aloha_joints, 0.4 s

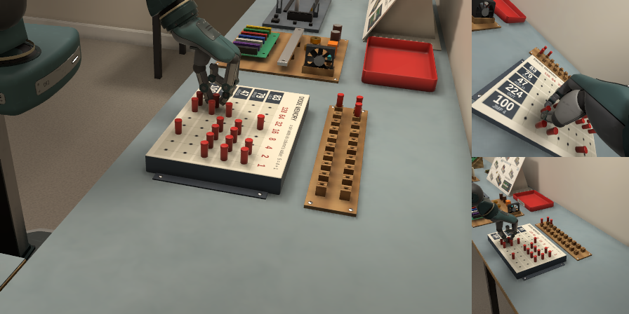R joints 12 4 136 3 0, 486 -72 50, 1 0 -100, 98 -20 1, 1, tips 13 35 124, 17 58 125, 7 45 63. Torso joints 485. Camera 630 -936 447, -11 86 -51, 99 15 4
[0.202, 0.068, 2.373, 0.049, 0.000, 0.01, 0.013, 0.035, 0.124, 0.017, 0.058, 0.125, 0.007, 0.045, 0.063, 0.485]

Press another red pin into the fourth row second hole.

[0.194, 0.049, 2.317, 0.127, 0.001, 0.04, 0.013, 0.034, 0.124, 0.017, 0.059, 0.125, 0.007, 0.045, 0.063, 0.485]
